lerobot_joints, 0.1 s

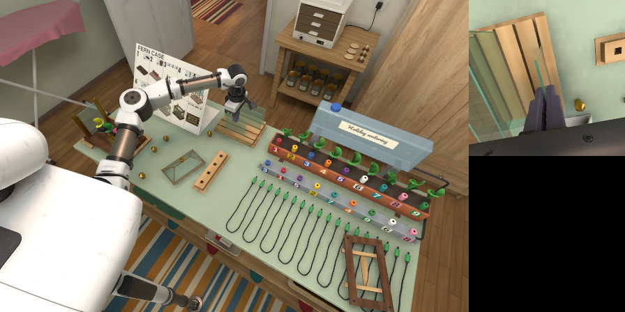R joints -18 102 93 73 -102 -91 -133, 821 -199 127, 0 0 -100, -98 21 0, 2. Torso joints 607. Base. Camera 118 -395 916, 54 15 -83, 29 -96 1
{"j1.pos": -18.1, "j2.pos": 101.7, "j3.pos": 92.8, "j4.pos": 73.4, "j5.pos": -101.9, "j6.pos": -90.7, "j7.pos": -132.9, "grip.pos": 2, "t1.pos": 607.2, "forward.pos": 0.0, "left.pos": 0.0, "turn_left.pos": 0.0}

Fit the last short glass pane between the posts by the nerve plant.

{"j1.pos": -18.1, "j2.pos": 101.9, "j3.pos": 92.6, "j4.pos": 73.4, "j5.pos": -102.0, "j6.pos": -91.0, "j7.pos": -132.8, "grip.pos": 0, "t1.pos": 607.2, "forward.pos": -0.1, "left.pos": 0.0, "turn_left.pos": 0.0}
